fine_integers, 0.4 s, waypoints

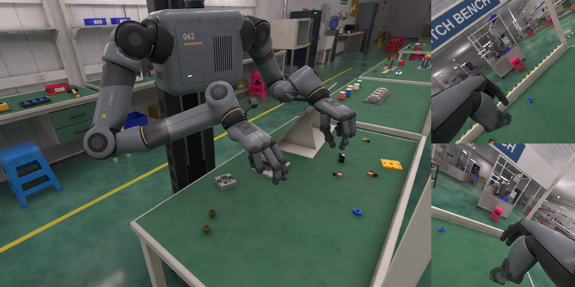R 469 -49 838, 29 13 -95, 95 -11 28, 61, tips 17 8 124, 27 85 125, 6 85 125, -13 40 67. L 470 217 835, 28 -1 -96, -96 -7 -28, 6, tips 17 -31 123, 25 -63 125, 6 -44 75, -13 -40 67. Base. Camera 815 -389 1163, -77 44 -46, 52 86 -5
46903,-4892,83824,22128,20299,4731,6096,1678,777,12357,2705,8520,12481,560,8525,12473,-1312,4031,6652,46980,21705,83456,-21428,20077,-3223,602,1693,-3070,12328,2492,-6265,12473,560,-4379,7483,-1310,-4021,6658,0,0,0

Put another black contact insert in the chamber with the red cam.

46865,-4794,83813,22123,20297,4725,6159,1680,692,12356,2660,8543,12480,560,8543,12476,-1333,4024,6580,48060,30020,84276,-19155,22704,-2356,857,1695,-2892,12327,2490,-6439,12475,560,-4389,7529,-1330,-4001,6593,-5,0,-4
